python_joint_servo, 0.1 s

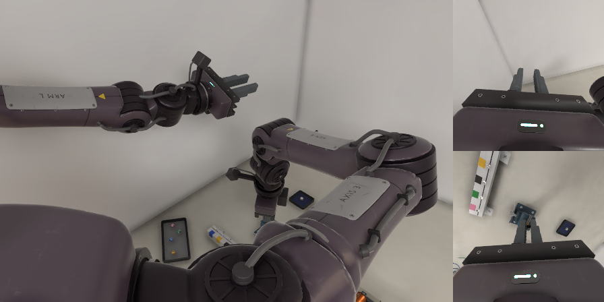R joints 85 50 -107 80 -59 -10 -134, 583 -339 74, 24 -6 -97, 93 -29 24, 9. L joints 103 -8 -122 61 11 -12 -79, 672 -290 400, 59 -80 -10, -78 -53 -31, 22. Torso joints 776. Camera -83 -211 763, 81 -3 -59, -5 -100 -2
right.servo_j([1.485, 0.881, -1.861, 1.390, -1.031, -0.166, -2.338])
right.gripper.move(0.009)
left.servo_j([1.797, -0.134, -2.127, 1.062, 0.199, -0.216, -1.382])
left.gripper.move(0.022)
torso.move(0.776)

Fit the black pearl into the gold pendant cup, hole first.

right.servo_j([1.482, 0.875, -1.859, 1.378, -1.033, -0.166, -2.324])
right.gripper.move(0.000)
left.servo_j([1.797, -0.134, -2.127, 1.061, 0.199, -0.215, -1.382])
